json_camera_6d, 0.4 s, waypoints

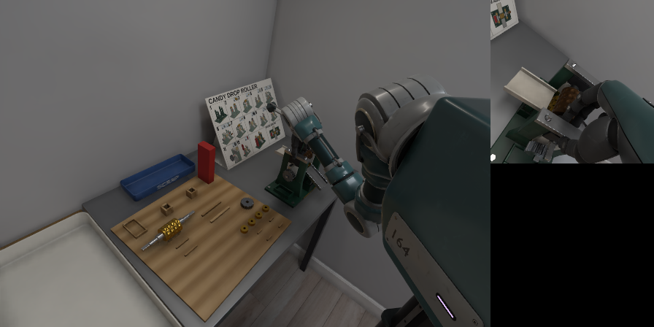R 184 -35 941, -11 79 61, 67 -40 63, 18, tips 15 31 125, 24 63 125, 6 64 125, -10 41 66, -21 40 59. Base. Camera 703, 11 -79 -60
{"arm": {"position": [0.184, -0.035, 0.941], "rotation": [-0.736, -0.472, 0.485, 0.669, -0.395, 0.630], "gripper": 0.018, "thumb": [0.015, 0.031, 0.125], "index": [0.024, 0.063, 0.125], "middle": [0.006, 0.064, 0.125], "ring": [-0.010, 0.041, 0.066], "little": [-0.021, 0.040, 0.059]}, "base": [0.000, 0.000, 0.000]}

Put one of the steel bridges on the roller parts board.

{"arm": {"position": [0.185, -0.043, 0.934], "rotation": [-0.736, -0.472, 0.485, 0.669, -0.395, 0.630], "gripper": 0.000, "thumb": [0.017, 0.053, 0.117], "index": [0.023, 0.054, 0.122], "middle": [0.006, 0.054, 0.121], "ring": [-0.010, 0.041, 0.063], "little": [-0.020, 0.040, 0.056]}, "base": [0.000, 0.000, 0.000]}
